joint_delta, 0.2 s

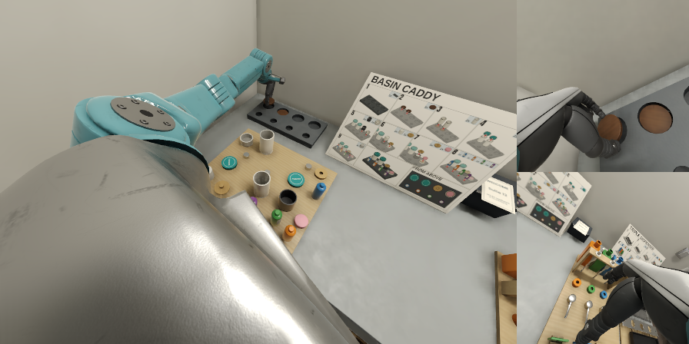R joints 26 57 0 124 53 -92 27, 461 -371 201, 1 0 -100, 100 0 1, 96, tips 15 -12 123, 21 106 124, 4 106 125. L joints 56 49 -22 41 38 -56 18, 569 647 63, -1 -2 -100, -78 -63 2, 32, tips 15 -14 124, 15 -77 125, 6 -44 65. Torso joints 313. Base. Camera 107 59 537, 32 47 -82, 83 -56 0

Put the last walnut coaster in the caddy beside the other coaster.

L515480495445492539480485t501493500i501507499m500500500
